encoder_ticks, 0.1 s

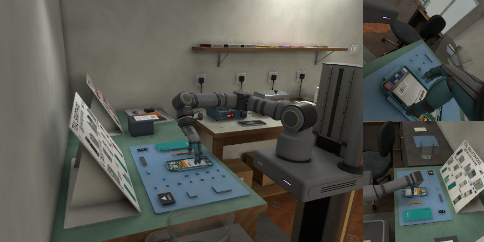R joints 74 87 95 92 -51 83 -73, 457 -73 37, 1 1 -100, 0 100 1, 67, tips 13 0 104, 18 79 106, 3 79 106. Torso joints 516. Base. Camera 804 749 452, -32 -90 -30, -94 33 1
2895,3036,3130,3091,1468,2992,1214,67,13,0,104,18,79,106,3,79,106,516,0,0,2048

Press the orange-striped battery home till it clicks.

2890,3035,3128,3083,1471,2998,1215,67,13,-1,104,18,79,105,3,79,106,516,0,0,2048
